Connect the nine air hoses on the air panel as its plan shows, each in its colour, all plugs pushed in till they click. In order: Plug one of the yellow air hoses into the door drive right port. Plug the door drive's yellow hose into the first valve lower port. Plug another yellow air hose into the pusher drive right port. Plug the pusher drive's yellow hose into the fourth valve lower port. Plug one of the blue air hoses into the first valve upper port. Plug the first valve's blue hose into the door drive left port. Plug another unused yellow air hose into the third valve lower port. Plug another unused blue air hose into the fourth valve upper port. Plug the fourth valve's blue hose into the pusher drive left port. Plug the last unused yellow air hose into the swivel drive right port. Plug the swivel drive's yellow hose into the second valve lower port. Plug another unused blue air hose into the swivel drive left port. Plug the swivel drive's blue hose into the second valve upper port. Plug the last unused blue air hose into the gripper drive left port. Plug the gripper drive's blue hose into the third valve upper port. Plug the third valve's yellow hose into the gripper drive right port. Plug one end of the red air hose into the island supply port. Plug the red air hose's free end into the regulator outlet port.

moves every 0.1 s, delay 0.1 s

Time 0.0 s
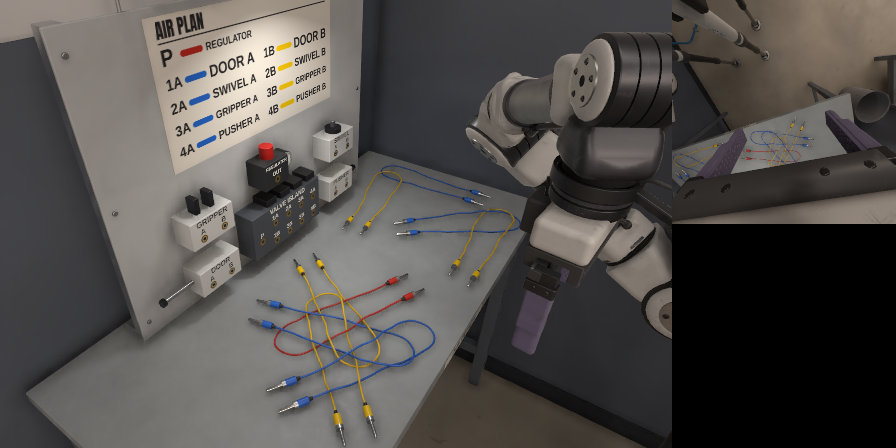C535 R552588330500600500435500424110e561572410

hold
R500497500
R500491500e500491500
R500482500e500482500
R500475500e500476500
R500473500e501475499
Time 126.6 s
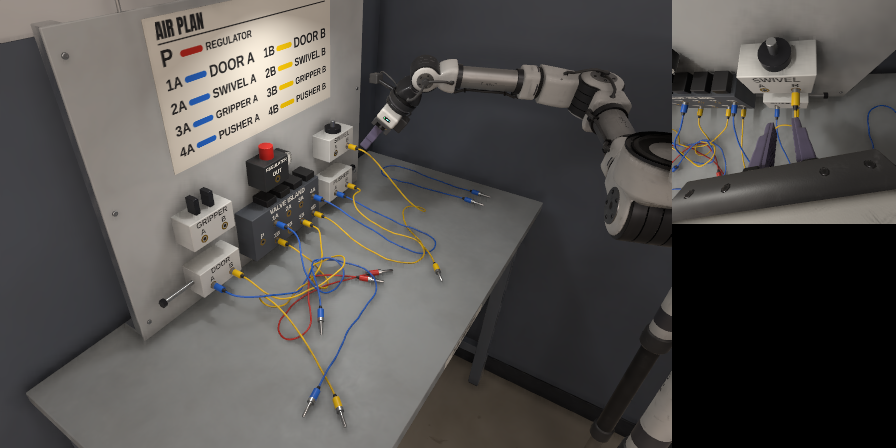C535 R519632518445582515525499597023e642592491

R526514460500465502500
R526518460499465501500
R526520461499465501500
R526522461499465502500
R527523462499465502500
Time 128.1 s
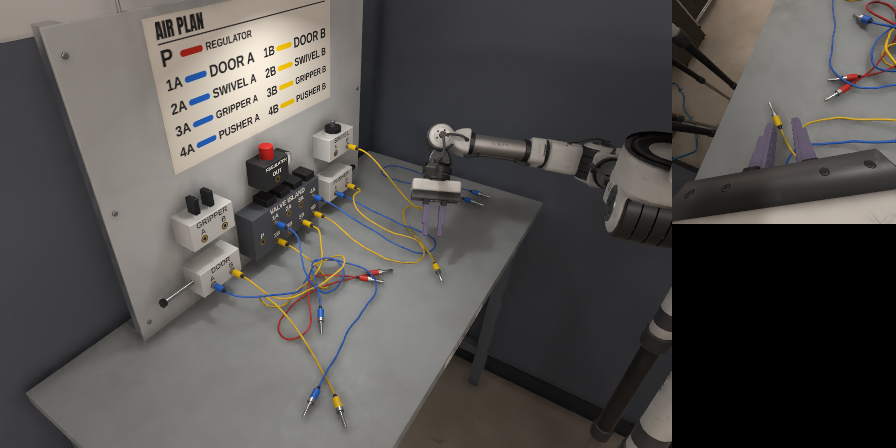C535 R556672470500577436400499500023e645629488

R504513497500490499500
R501506499
R500502500500499500500
R500500500
hold
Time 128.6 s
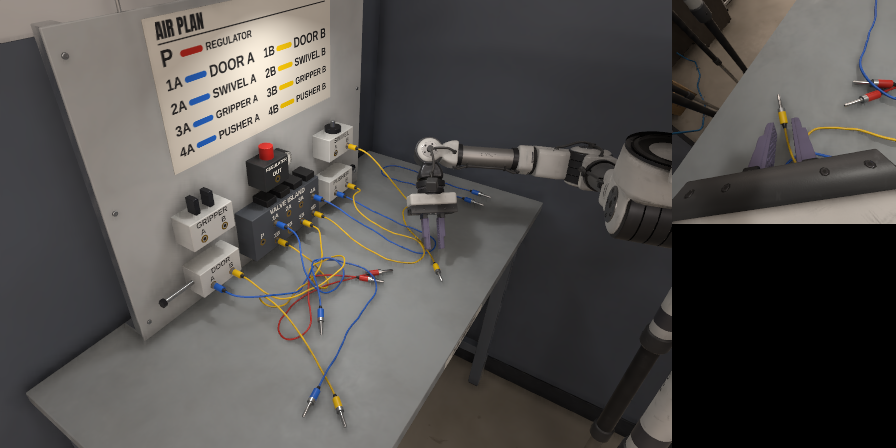C535 R557676469506577436400500490023e642630488

R501502498
R502507495
R503514491500499500500
R504520487
R504521485
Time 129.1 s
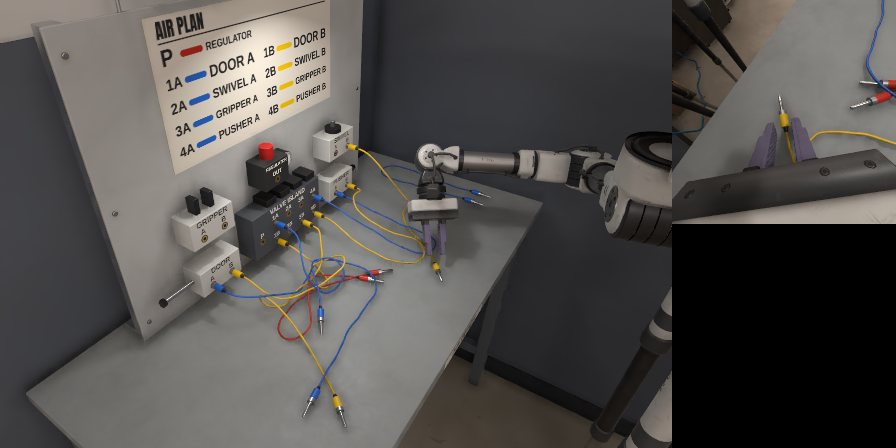C535 R558682465507576436401500490023e644633487

R502516488
R500510493
R500505497
hold
hold
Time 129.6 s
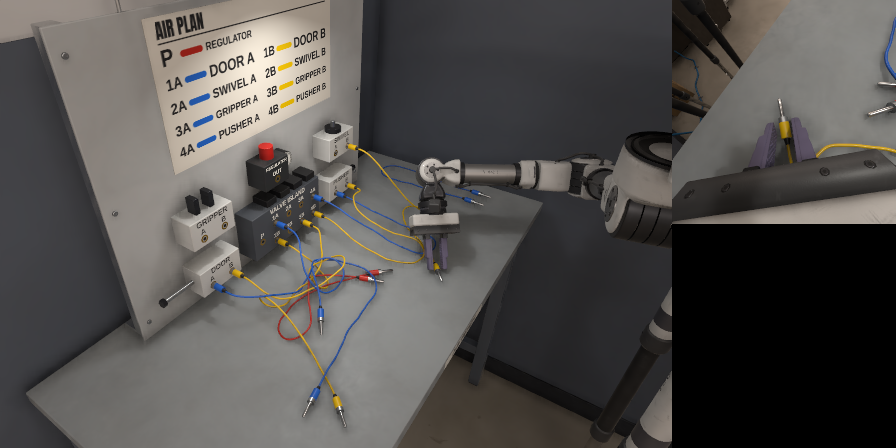C535 R559686462507577436401500490022e645636486

R500500500500500500478
hold
hold
hold
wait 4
R500495500
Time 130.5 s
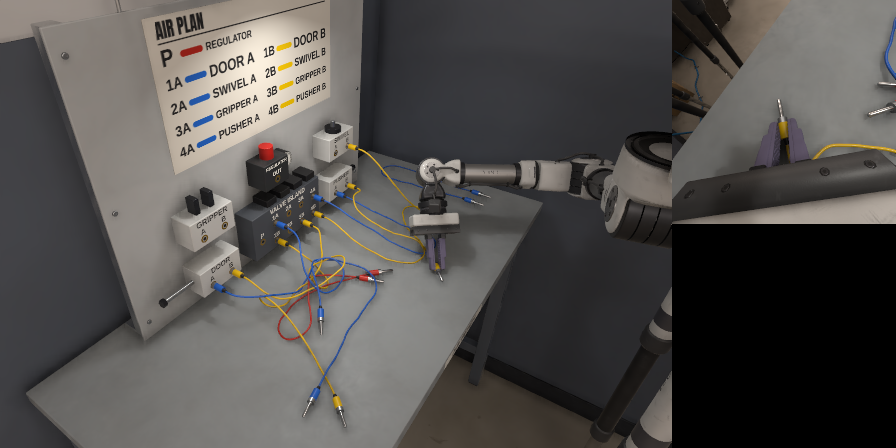C535 R559686462507577436401500490013e645636486

R499489500500502500500
R496480501500508500500
R492471501500514500500
R486463501499520500500
R480458500499526500500
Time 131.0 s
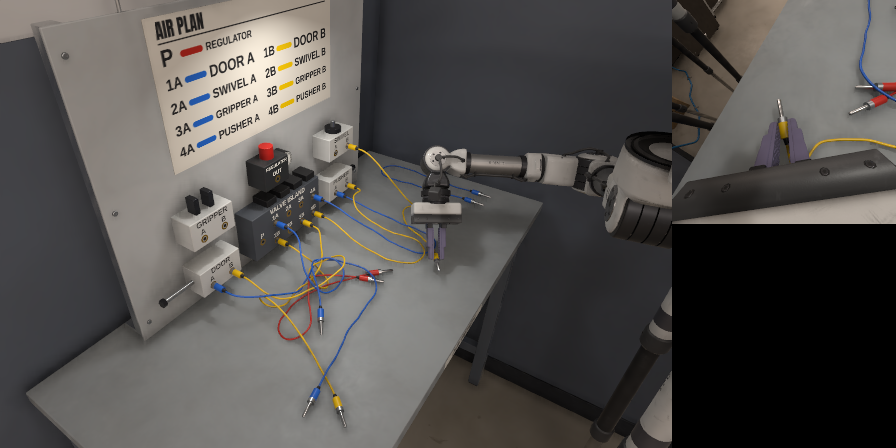C535 R555674462495577436400500508013e648632486

R473458501499530500500
R467460502499532501500
R461464503499533501500
R457468504499533501500
R454474504499533501500
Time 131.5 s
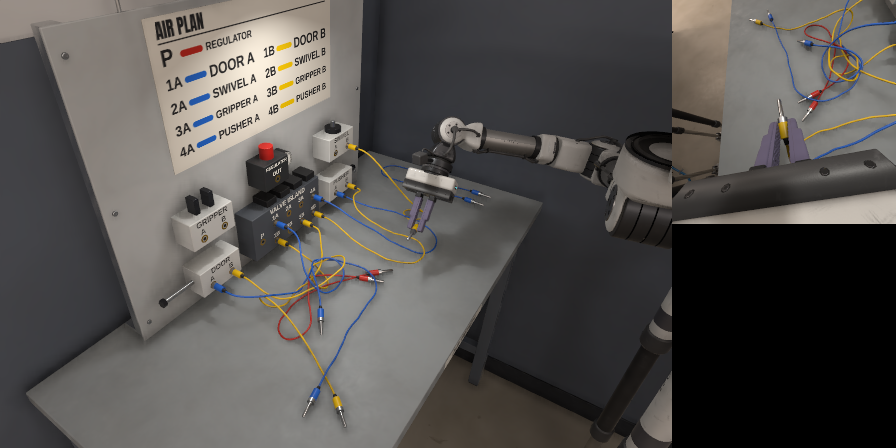C535 R535653464458576450423500564013e650625488

R452480505499533501500
R450487505499533501500
R449494506500533501500e475479510
R448500506500533501500e465482509
R448504506500533501500
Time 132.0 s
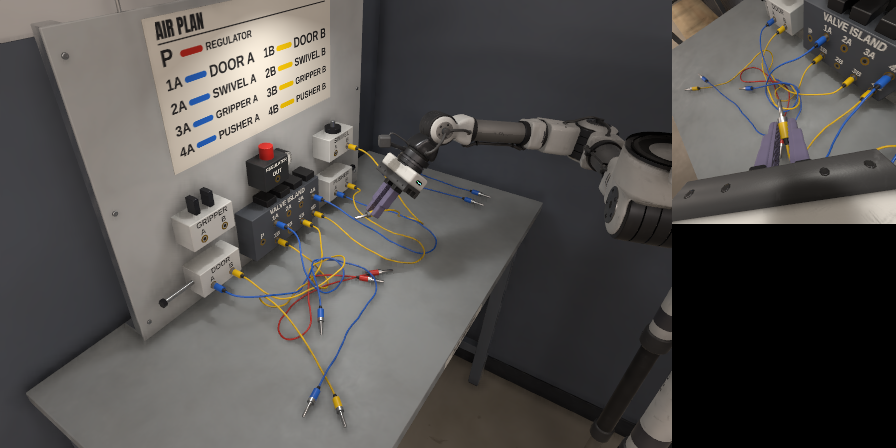C535 R512649466438575477466501594013e638615492

R449506507501533501500
R453510507501533501500
R459517507501534501500
R467526508501534501500
R476534508501532501500
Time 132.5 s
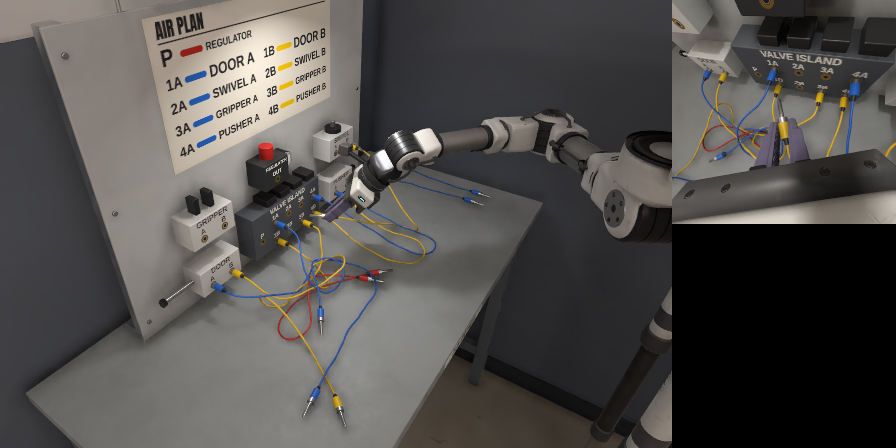C535 R490655469435574515523501597013e613614493

R483539508501529501500
R486537508501524500500
R488530508501518500500
R491520508501510500500
R493511506501505500500
